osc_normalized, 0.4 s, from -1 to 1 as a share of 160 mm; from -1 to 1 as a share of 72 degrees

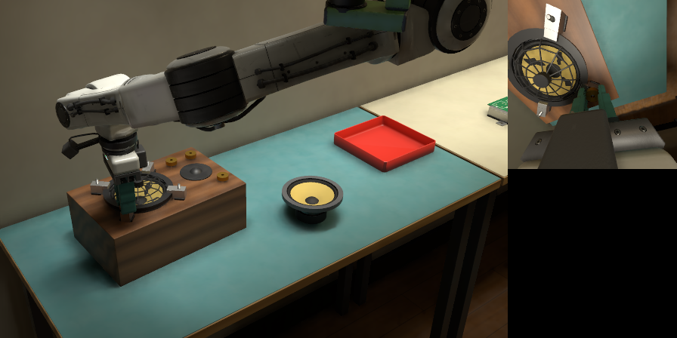R 862 54 957, 0 0 -100, -66 75 0, 23. Base. Camera 329 967 1650, 25 -82 -51, -96 -29 0

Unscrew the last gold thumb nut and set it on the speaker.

[-0.004, 0.002, 0.000, 0.000, 0.000, 0.663, 0.72, 0.000, 0.000, 0.000]
